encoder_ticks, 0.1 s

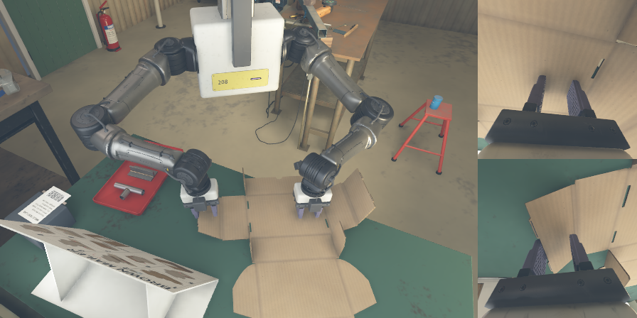R joints 80 42 -85 100 85 -83 64, 541 -189 886, 2 11 -99, 13 99 11, 42. L joints 72 25 -77 85 73 -94 50, 578 109 855, 0 0 -100, 12 99 0, 39. Torso joints 258. Base. Camera 1081 -187 1605, -71 13 -70, 18 98 -1
2955,2528,1081,3181,3012,1098,2779,42,2868,2337,1176,3018,2883,979,2619,39,258,0,0,2048

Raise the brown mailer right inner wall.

2973,2488,1090,3172,3027,1081,2805,46,2860,2335,1171,3019,2877,988,2623,40,255,0,0,2048
